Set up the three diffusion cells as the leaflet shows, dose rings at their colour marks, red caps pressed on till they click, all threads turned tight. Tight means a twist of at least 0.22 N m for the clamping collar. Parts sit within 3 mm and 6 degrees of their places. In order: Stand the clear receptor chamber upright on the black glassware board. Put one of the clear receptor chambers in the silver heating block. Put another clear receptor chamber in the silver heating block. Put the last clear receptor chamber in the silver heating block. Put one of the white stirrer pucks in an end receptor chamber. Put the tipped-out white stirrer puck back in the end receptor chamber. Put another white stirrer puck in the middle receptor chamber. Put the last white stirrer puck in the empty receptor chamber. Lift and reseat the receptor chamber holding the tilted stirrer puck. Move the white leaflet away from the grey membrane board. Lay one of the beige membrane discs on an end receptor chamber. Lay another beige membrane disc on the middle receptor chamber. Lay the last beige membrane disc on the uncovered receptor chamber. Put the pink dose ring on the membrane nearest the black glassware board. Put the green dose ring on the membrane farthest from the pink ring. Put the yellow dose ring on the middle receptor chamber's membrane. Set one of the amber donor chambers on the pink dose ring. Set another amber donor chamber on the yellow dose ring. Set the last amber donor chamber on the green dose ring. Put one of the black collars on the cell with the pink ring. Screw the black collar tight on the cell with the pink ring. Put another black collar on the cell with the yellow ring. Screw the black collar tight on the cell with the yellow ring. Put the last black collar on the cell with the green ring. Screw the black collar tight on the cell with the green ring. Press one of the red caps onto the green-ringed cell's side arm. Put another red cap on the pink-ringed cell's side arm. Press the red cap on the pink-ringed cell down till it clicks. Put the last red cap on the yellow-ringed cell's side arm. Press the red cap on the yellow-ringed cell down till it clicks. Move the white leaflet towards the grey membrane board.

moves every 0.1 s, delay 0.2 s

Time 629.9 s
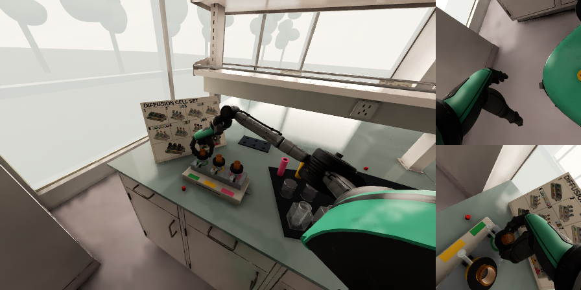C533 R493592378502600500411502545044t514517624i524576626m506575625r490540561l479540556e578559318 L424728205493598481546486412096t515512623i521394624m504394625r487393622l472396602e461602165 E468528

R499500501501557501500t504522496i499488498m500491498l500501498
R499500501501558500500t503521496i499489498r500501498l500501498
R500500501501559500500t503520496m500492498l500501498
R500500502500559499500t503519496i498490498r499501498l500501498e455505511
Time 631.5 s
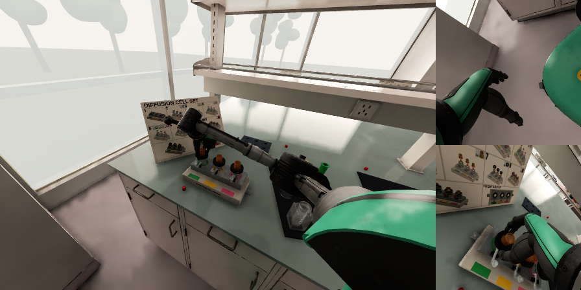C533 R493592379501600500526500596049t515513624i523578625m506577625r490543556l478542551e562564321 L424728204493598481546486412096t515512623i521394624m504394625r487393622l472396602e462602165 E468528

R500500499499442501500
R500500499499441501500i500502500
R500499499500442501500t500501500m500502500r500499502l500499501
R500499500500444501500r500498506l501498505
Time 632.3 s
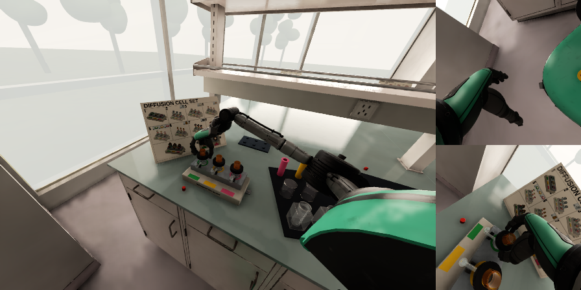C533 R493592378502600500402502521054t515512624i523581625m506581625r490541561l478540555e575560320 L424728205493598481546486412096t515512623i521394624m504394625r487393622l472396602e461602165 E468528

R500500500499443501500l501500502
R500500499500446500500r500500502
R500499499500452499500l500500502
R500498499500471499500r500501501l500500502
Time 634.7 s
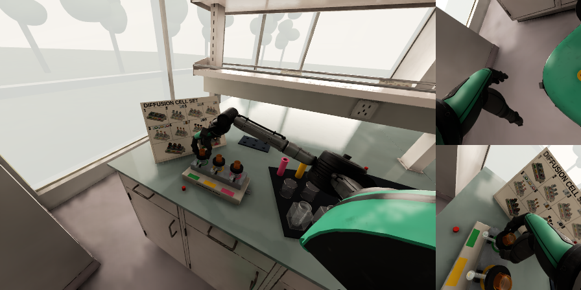C533 R492592378500600500423500564044t513516624i524575625m506576625r490540560l479540554e580559317 L424727204493598481546486412096t515512623i521394624m504394625r487393622l472396602e461601165 E468528

R499499501500519500500t507530492l500501498
R499499501500519500500r499501499
R499499501500520500500e493500503
R499499502500520500500
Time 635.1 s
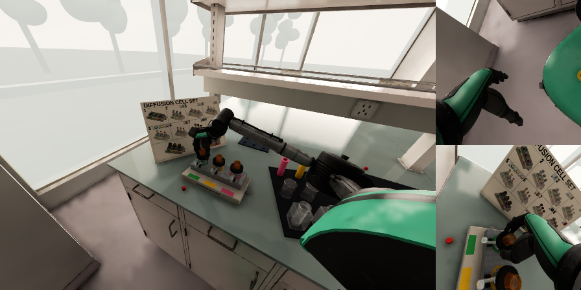C533 R492592378500600500443500582044t512516624i524574625m507576625r490541557l478541552e579560318 L424727204493598481546486412096t515512623i521394624m504394625r487393622l472396602e461601165 E468528

R500499502500519499500t510530493r500501499l500501499
R500499502500515499500
R499499501499511500500t513530493i498488498m499486496r500502499
R499499501499509500500
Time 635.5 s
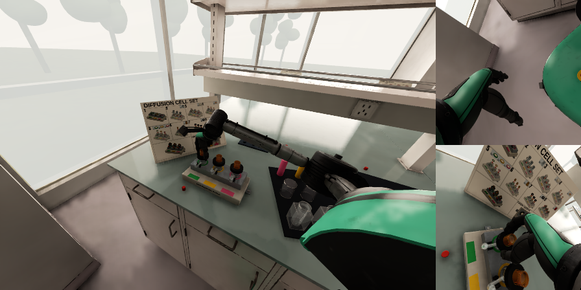C533 R492592378500600501468499595044t510516624i524573625m507576625r490542556l478542551e576560319 L424727205493598481546486412096t515512623i521394624m504394625r487393622l472396602e461602165 E468528

R500500500500497500500
Rt510529493i498490497m499487496
hold
Rt505528493
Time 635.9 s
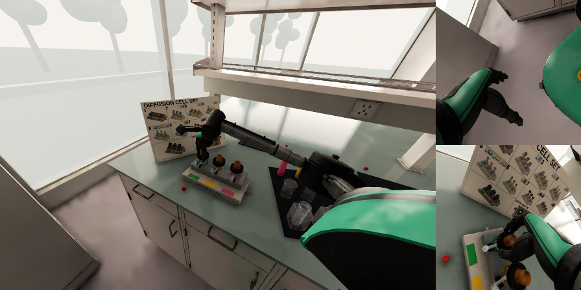C533 R492592378500600500468499595043t517516624i524573625m506576625r490543556l478542551e576561319 L424728204493598481546486412096t515512623i521394624m504394625r487393622l472396602e462602165 E468528

hold
R500500501500503500500t504529493i498489498m500486496
R500500501500505500500
R500500501500507500500
R499500501500508500500
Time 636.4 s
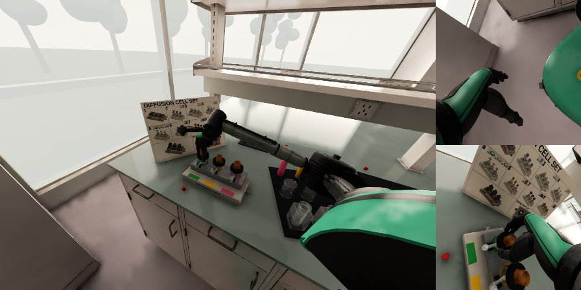C533 R492592378500600500469500595043t517516624i524573625m506576625r490543556l478542551e576561319 L424728205493598481546486412096t515512623i521394624m504394625r487393622l472396602e461602165 E468528

R500500501500509499500
R500500501500508499500
R500500500500500500500
hold
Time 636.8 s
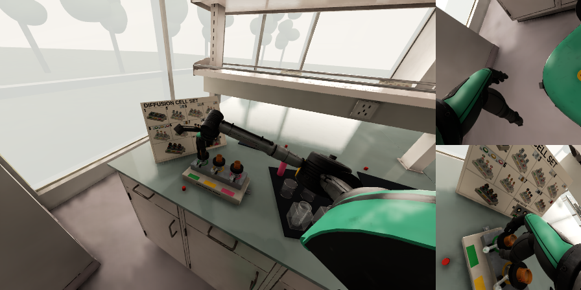C533 R492592378500600500478500598043t514516624i524573625m507576625r490543556l478542551e574561319 L424728205493598481546486412096t515512623i521394624m504394625r487393622l472396602e461602165 E468528

hold
hold
hold
R500500500500500500500t507526494i498491498m499487496
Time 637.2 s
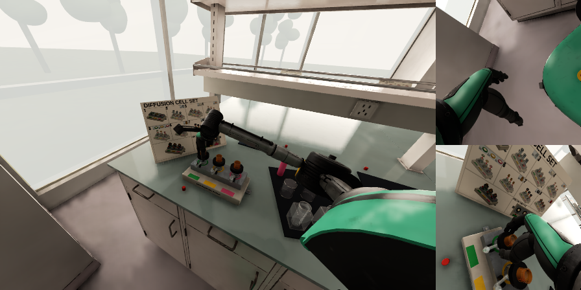C533 R492592378500600500477500597043t515516624i524573625m506576625r490543556l478542551e574561319 L424727204493598481546486412096t515512623i521394624m504394625r487393622l472396602e461602165 E468528

R500500500500495500500t503512499i499496500m500494499
R500500500500478500500t500499500i500501500m501500500
R500500500500460500500m500501500
R501500500500451500500t499499500i500501500m500502500
R501500500500448501500t498499500i500501500m500502500
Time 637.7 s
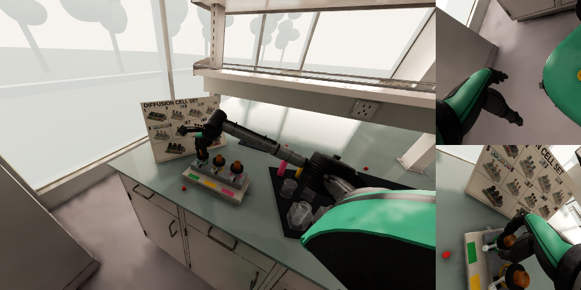C533 R492592378500600500449500586047t516514625i524575625m507577626r490543556l478542551e578560318 L424728204493598481546486412096t515512623i521394624m504394625r487393622l472396602e462602165 E468528

R500499500500447501500t499497500i500503500m500504500
R500499500501447501500t499497500i500506500r500498504l500498504
R500499500501447501500t500498500i500505500m500501500r500499503l500499503
R500499500500451501500t500501500r500498506l501498505
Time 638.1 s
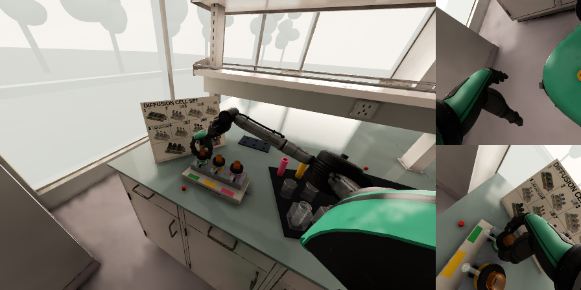C533 R492592378501600500408501538052t515512625i524577625m506581626r490543556l478542551e579559318 L424727204493598481546486412096t515512623i521394624m504394625r487393622l472396602e461602165 E468528

R499499499500468501500r500499504l501500503
R499499499r500500504l500500503
R501499500500498500500r500500502l500500502
Rr500500502
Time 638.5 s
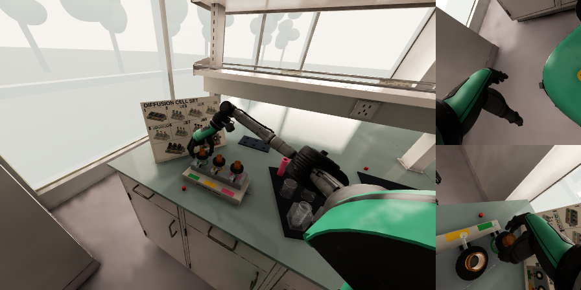C533 R492592377499600500402499482055t515511625i524581625m506581626r490541563l478540557e567559322 L424727204493598481546486412096t515512623i521394624m504394625r487393622l472396602e462601164 E468528

R500500500r500500502l500500501
Rr500500502l501500501
Rt500503500i500497500m500497500r500499501l501499502
R501500500500501499500t500508500i500495500m500495500r500499501
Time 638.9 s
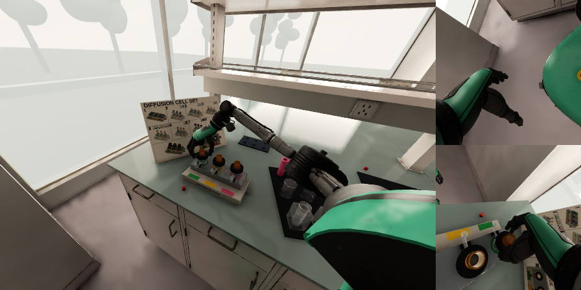C533 R492592377499600500402499482054t515512625i524581625m506581626r490541565l478540558e567559322 L424727204493598481546486412096t515512623i521394624m504394625r487393622l472396602e461602165 E468528

R502500500500503499500t500500499i500495500m500495500
R502500500500509499500t500498500i500495500m500495500
R501500500500515499500t500505499i499498500m500498499
R501499500500518500500t501519498i499494499m500495498r500500498l500500498
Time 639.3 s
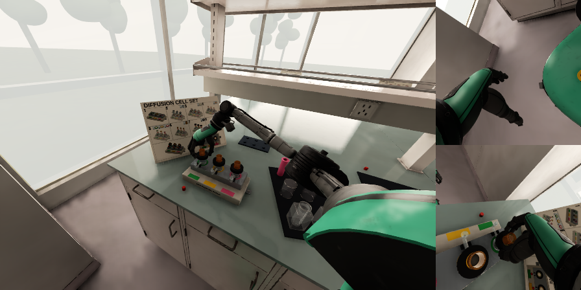C533 R492592377500600500401500488049t515512624i524576625m506576626r490540566l479539560e569559322 L424727204493598481546486412096t515512623i521394624m504394625r487393622l472396602e461602165 E468528

R500499500500518500500t503529494i499490498m500491497r500500497
R499499500500518500500t505531493i499487497m499488496r500500497l501500497e515497496
R498499500500518500500t507531493i498485497m499485496r500500497l501501497
R499499501500519500500r500500497
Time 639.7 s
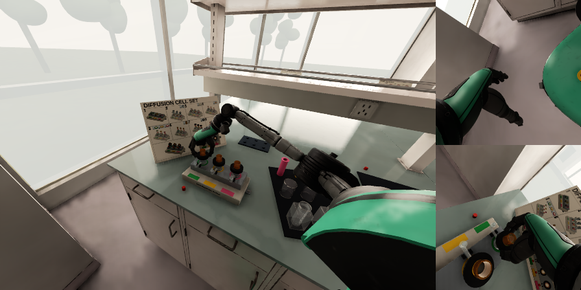C533 R492592377501600500401501513044t510516624i525575625m507576625r490540564l479539558e574559320 L424727204493598481546486412096t515512623i521394624m504394625r487393622l472396602e461601165 E468528

R499499502500519501500t511531492i497488497r500500497l500500498
R500500500500496500500t513532492r500500497l500500498
hold
Rt513531493r500501497l500501498
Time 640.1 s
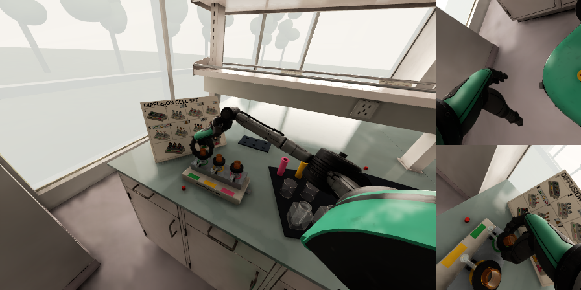C533 R492592377501600500404501528044t509516624i524573625m507576625r490540560l479539554e577559319 L424727205493598481546486412096t515512623i521394624m504394625r487393622l472396602e461601165 E468528

hold
hold
R499500500500504500500t510531492i498487497m499486496r500501499l500501499
R499500500500507500500
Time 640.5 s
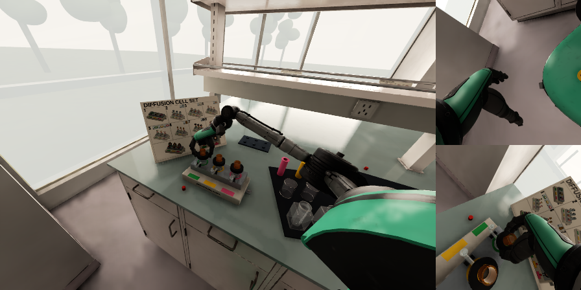C533 R493592377501600500402501521044t513516624i524574625m507576625r490541557l479540552e576559319 L424727204493598481546486412096t515512623i521394624m504394625r487393622l472396602e461601164 E468528

R499500500500508500500
R499500500500508500500r499501499l500501499
R500500500500500500500
hold
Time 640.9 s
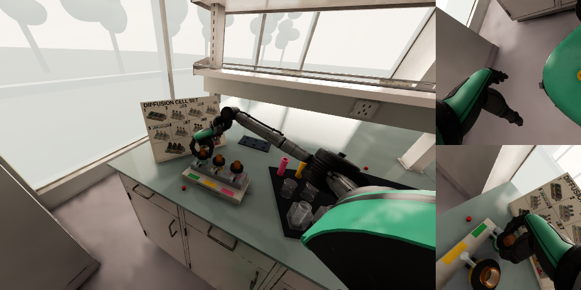C533 R492592377501600499405501530044t513516624i524573625m507576625r490542557l478542551e578559319 L424727204493598481546486412096t515512623i521394624m504394625r487393622l472396602e461601164 E468528

hold
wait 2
R500500500500500500500t508528493i498489498m499487496r500501500
R500500500500497500500t504513499i499495500m499494499
R500500500500485500500t500499500i500500499m501500500r500499500
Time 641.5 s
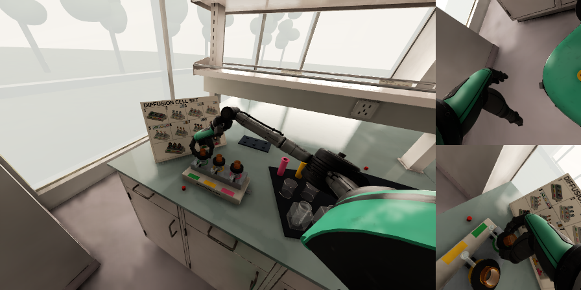C533 R492592377501600500404501526044t514516624i524573625m506576625r490542556l478542551e577559319 L424727204493598481546486412096t515512623i521394624m504394625r487393622l472396602e461601164 E468528

R499500500500475500500t500499500i500501500m500501500r500499500
R499500500500480500500t499499500i500501500m500502500
R500500500500491500500t499499500i500501500m500502500
Rt499497500i500503500m500504500
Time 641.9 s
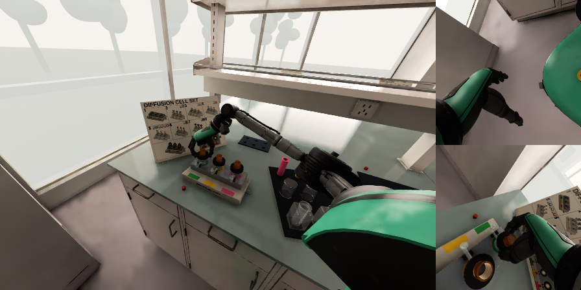C533 R492592377501600500400501501048t515513625i524575625m506578625r490542556l478542551e572559321 L424727204493598481546486412096t515512623i521394624m504394625r487393622l472396602e462601164 E468528

Rt500497500i500505500m500504500r500500503l500498503
Rt500499500m500502500r500499504l500499503
Rr500499507l500499504
R500499501500501500500t501507500i500495501m500494500r500499507l501498506
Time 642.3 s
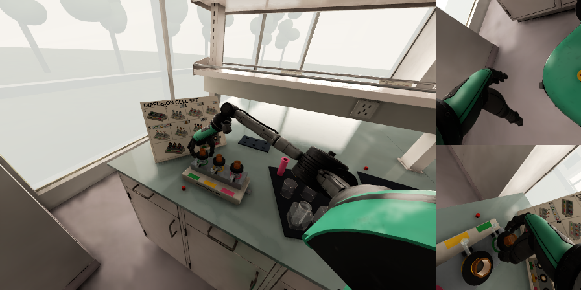C533 R492592377501600500400501499055t514511625i524580625m506582625r490541559l478541553e572559321 L424727204493598481546486412096t515512623i521394624m504394625r487393622l472396602e461601164 E468528

R501498502500502500500t501511500m500490500
R501498502500506501500t500505500i500495500m500495500
R500499501500512501500t500500499i500498500m500499500
R499499500500517500500t501511498i499494499m500494498r500500499
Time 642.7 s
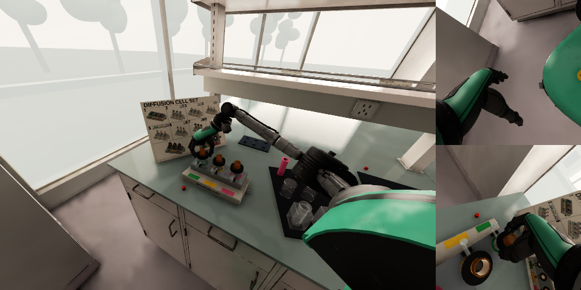C533 R493592377501600500400501501047t515515625i524576626m506577626r490540565l478539559e572559321 L424727204493598481546486412096t515512623i521394624m504394625r487393622l472396602e462601164 E468528

R500499500500519500500t502524496i499490498m500489497r500500497l501501498
R499500500500519500500t503531493i498487497m499486496
R499499501500520500500t505530493m499486496r500500497l501501497
R499499502500520500500t507531492i498487497m499484495r500500497
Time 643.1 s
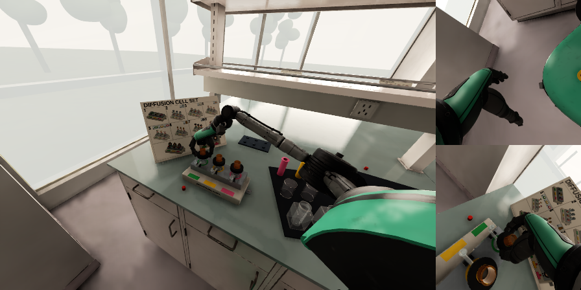C533 R492592377500600500404500528044t511516624i524573625m507576625r490540563l479540557e577559319 L424727204493598481546486412096t515512623i521394624m504394625r487393622l472396602e461601164 E468528

R500499502500520500500t511531492l500500498
R500500501500497500500t514531492r500500497l500500498
hold
Rt514531492r500501497l500501498
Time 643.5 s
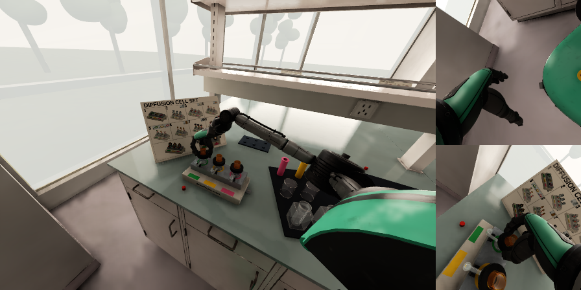C533 R492592377500600499410501543043t509516624i524571625m507577625r490540560l479540555e579559318 L424727205493598481546486412096t515512623i521394624m504394625r487393622l472396602e461601165 E468528

hold
hold
Rt508524495i498491498m499488497l500500499
Rt503508499i499497499m499496499
Rt500499500i500501500m500501500r500500501l500500501
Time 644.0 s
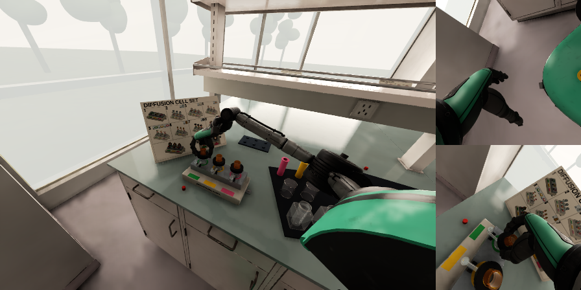C533 R492592377500600499407500537044t512515624i524572625m507576625r490541557l478541552e578559318 L424727204493598481546486412096t515512623i521394624m504394625r487393622l472396602e461601164 E468528

Rt500499500i500501500
Rt501499500i500502500m500502500
Rt501499500i500503500m500502500
Rt502496500i500507500m500505500r500500501l500499501
Rt502496500i500507500m500505500r500498503l500500502
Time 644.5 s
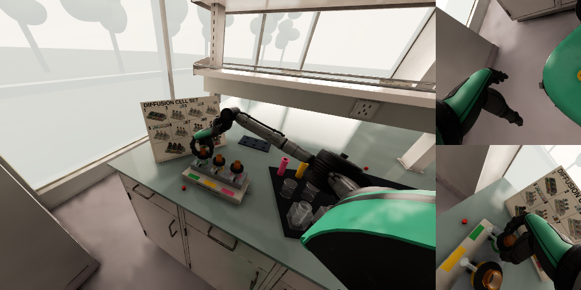C533 R492592377500600499407501538049t512512624i525575625m507579625r490541559l478541553e578559318 L424727204493598481546486412096t515512623i521394624m504394625r487393622l472396602e462601164 E468528

Rt502499500i499505500m499502500r500498503l500500502
Rt502501500r500498503
R500499500r500500502l500500502
R500492500r500500502
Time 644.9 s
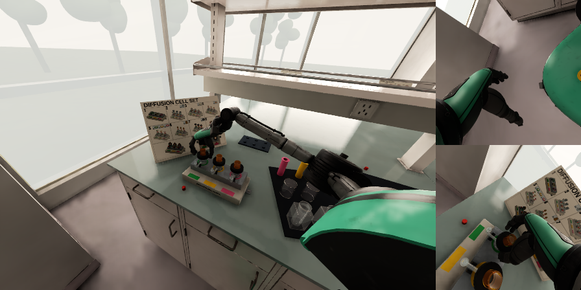C533 R492592377500600499408501538057t514510624i524582625m506582625r490539562l478541555e578559318 L424727204493598481546486412096t515512623i521394624m504394625r487393622l472396602e462601164 E468528

R500483500r500501503l501499503
R500471499r500501503l501499503
R500465499r500501501l500500501
R500475500r500501501l500499501
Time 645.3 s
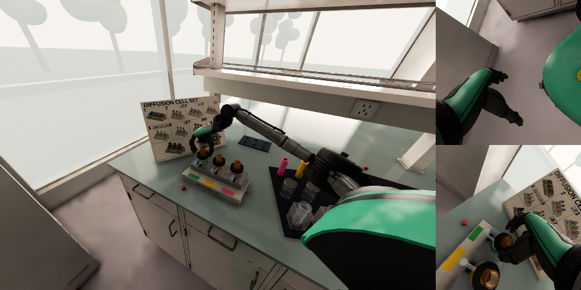C533 R492585377500600499408500538056t515511624i524582625m506582625r490540565l479540559e578557319 L424727204493598481546486412096t515512623i521394624m504394625r487393622l472396602e462601164 E468528

R500490500
hold
hold
hold
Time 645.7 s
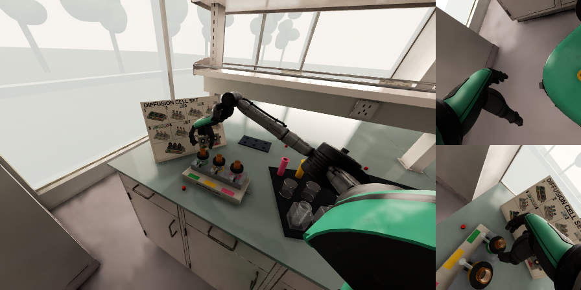C533 R492579377500600499408501538056t515511624i524582625m506582625r490541566l478539560e577555320 L424727204493598481546486412096t515512623i521394624m504394625r487393622l472396602e461601164 E468528

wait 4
Ri500502501
Rt500495501i498508502m499490497
Rt500487501i495514501m499470480
Rt500481499i494516499m500465462
Rt501483498i494514497m501476460
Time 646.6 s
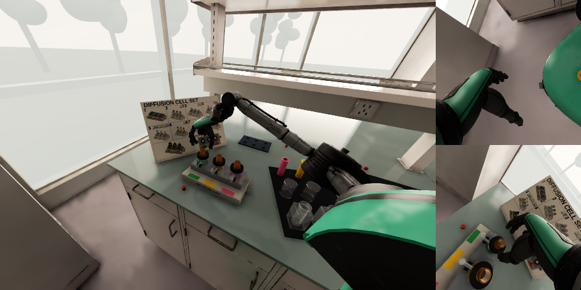C533 R492579377500600499408501538060t515504625i521591627m505567619r490541566l478539560e577555320 L424727204493598481546486412096t515512623i521394624m504394625r487393622l472396602e462601164 E468528

Rm501492472
Rt500496499m500499488
Rm500500495
hold
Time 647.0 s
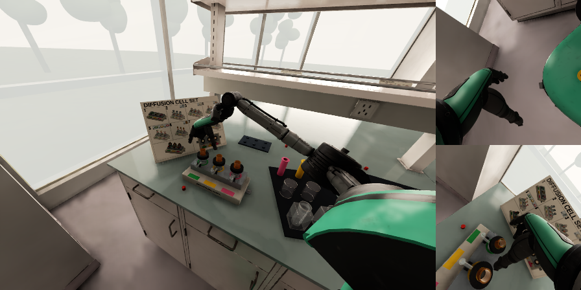C533 R492579377500600499408501538071t515488623i516605624m506544577r490541566l478539560e577555320 L424727204493598481546486412096t515512623i521394624m504394625r487393622l472396602e462601164 E468528

R499500498500498500500t500505501i500490501
R496500494500493500500t500511501i500484500
R490510487500489500500t500512501i500485496
R484525478500486500500t500511499i500488488
R479537470500485500500t500511493i501488484
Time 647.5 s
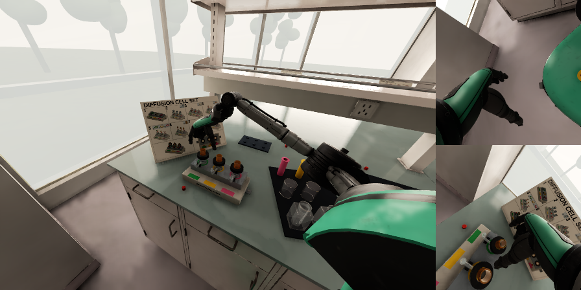C533 R492579376500600499406501534061t515493624i515594625m506544575r490541566l478539560e577555320 L424727204493598481546486412096t515512623i521394624m504394625r487393622l472396602e461601164 E468528

R477539466500484500500t500512485i501490488
R477537464500484501500t500511485i501490495
R478534464500483501500t501510489
R482531469500484500500t501511495i500495500
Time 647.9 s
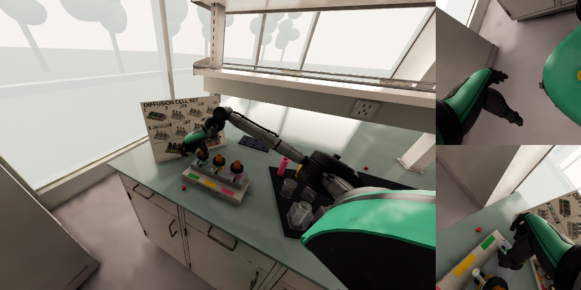C533 R483594364501600500401501511032t516512614i516575608m506544575r490541566l478539560e574563318 L424727204493598481546486412096t515512623i521394624m504394625r487393622l472396602e462601164 E468528

R487527479500487500500t501510498i500495500e493509498
R493521489500492501500t500503500
R498514495500495500500i500498500
R500507498500498500500t500501500
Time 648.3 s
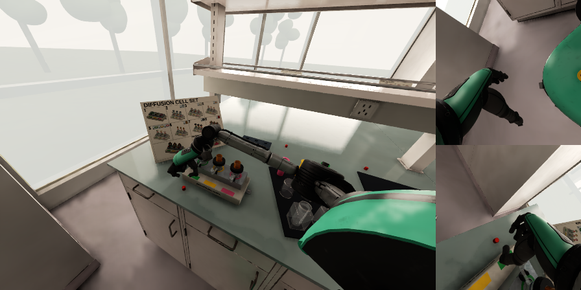C533 R476606353500600500400500490016t517525606i517568608m506544574r490541566l478539560e571567317 L424727204493598481546486412096t515512623i521394624m504394625r487393622l472396602e462601164 E468528

Rt501503500
R500500500t500501499i500498499
Rt500503499i501495498m500500498r500500498l501501498
Rt500501500i500500499m500500499r500499500l501500500
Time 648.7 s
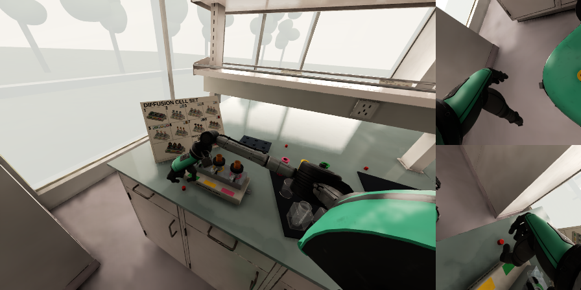C533 R475609352500600500401500487014t517526607i517567608m506544574r490541566l478539560e571568317 L424727204493598481546486412096t515512623i521394624m504394625r487393622l472396602e462601164 E468528

Ri500502501m500500501
Rm500500501r500500501l500500501
hold
hold
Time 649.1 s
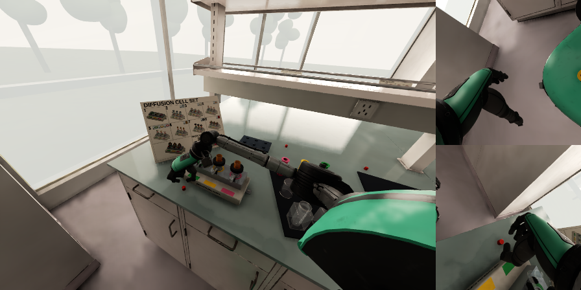C533 R475609352500600500401500488013t517527606i518567608m506543574r490540566l479539560e571568317 L424727204493598481546486412096t515512623i521394624m504394625r487393622l472396602e461601164 E468528

R500505501
R499510502
R499515501
R500515501
R500514500
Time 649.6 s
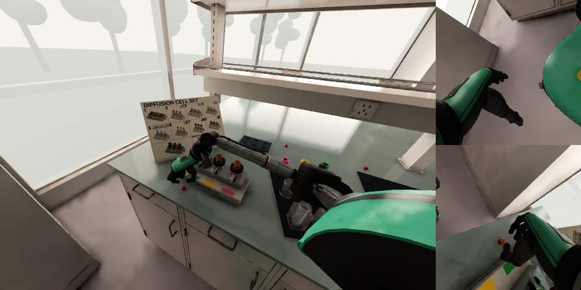C533 R475611352500600500401500488013t517527606i518567608m506543574r490540566l479539560e571569317 L424727204493598481546486412096t515512623i521394624m504394625r487393622l472396602e461601164 E468528

R500510500
R500506500
R500503500
R500502500
